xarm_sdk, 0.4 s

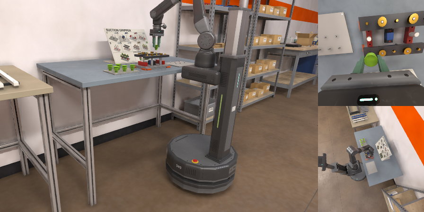R 448 112 1004, 0 1 -100, 2 100 1, 37. Base. Camera -880 1415 1153, 66 -68 -33, -70 -71 5
arm.set_servo_cartesian([448.5, 112.3, 1004.5, 179.6, 0.1, 179.0])
arm.set_gripper_position(288)
base.move(0.0, 0.0, 0.0)

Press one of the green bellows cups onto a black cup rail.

arm.set_servo_cartesian([449.0, 108.2, 1000.6, 179.7, 0.1, 179.0])
arm.set_gripper_position(199)
base.move(-0.1, 0.0, 0.0)
